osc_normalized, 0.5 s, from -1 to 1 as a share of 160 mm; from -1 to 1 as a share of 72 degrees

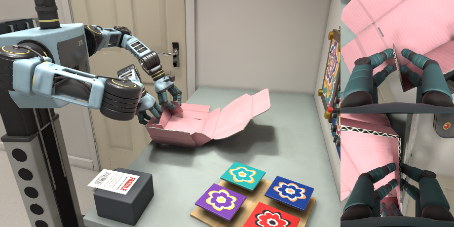R 350 99 51, 34 14 -93, -93 19 -31, 0, tips 18 -8 129, 19 6 129, -19 8 130, -19 -5 129. L 414 243 69, 45 -16 -88, -63 -76 -18, 13, tips 18 15 131, 19 -14 131, -19 -15 131, -19 13 130. Base. Camera 549 -852 517, -13 91 -40, 99 12 -5

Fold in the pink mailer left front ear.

[0.000, 0.000, 0.000, 0.000, 0.000, 0.000, 1.00, 0.000, 0.000, 0.000, 0.000, 0.000, 0.000, 0.000, 0.000, 0.000, 0.000, 0.000, 0.000, 0.030, 0.113, 0.003, -0.117, 0.073, 0.411, 0.57, 0.000, 0.019, 0.000, 0.000, -0.029, 0.001, 0.000, -0.017, 0.000, 0.000, 0.032, 0.008, 0.000, 0.000, 0.000]
